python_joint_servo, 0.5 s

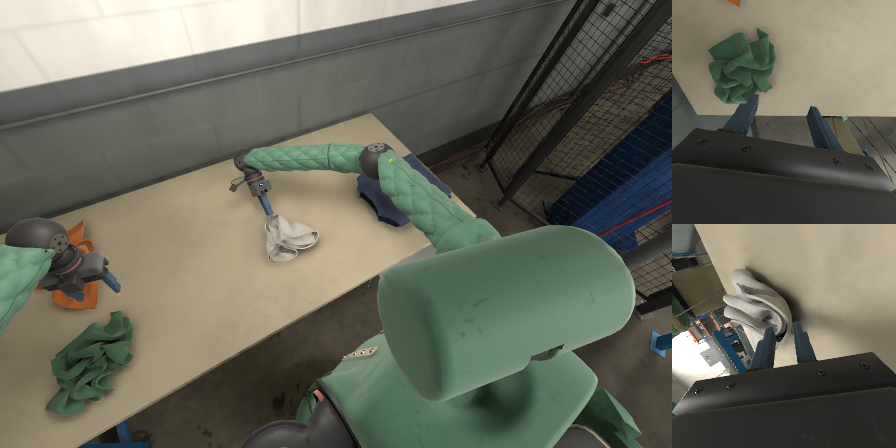R joints 75 16 -99 59 117 -108 -46, 800 -54 856, -75 0 -66, 66 0 -75, 25. L joints 90 75 -91 116 91 -93 26, 638 465 1071, -9 2 -100, -26 -97 0, 68. Torso joints 750. Base. Camera 113 201 1828, 43 -38 -82, -56 -83 9
right.servo_j([1.316, 0.287, -1.722, 1.023, 2.049, -1.878, -0.804])
right.gripper.move(0.025)
left.servo_j([1.568, 1.314, -1.594, 2.031, 1.592, -1.624, 0.453])
left.gripper.move(0.068)
torso.move(0.750)
base.move(0.000, 0.000, 0.000)

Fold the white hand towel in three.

right.servo_j([1.413, 0.453, -1.728, 1.348, 1.915, -1.650, -0.605])
right.gripper.move(0.034)
